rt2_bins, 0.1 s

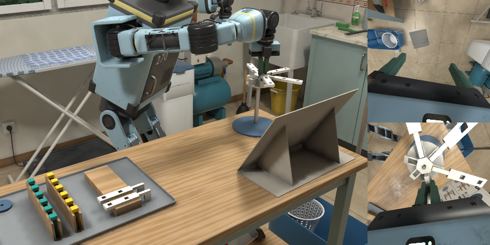R 517 22 262, 0 1 -100, 86 51 1, 9. L 162 539 239, 0 0 -100, -77 64 0, 110. Base. Camera 911 -1512 770, -39 82 -42, 90 43 0

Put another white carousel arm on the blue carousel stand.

0 128 128 125 128 128 128 255 128 128 128 128 128 128 0 128 128 128
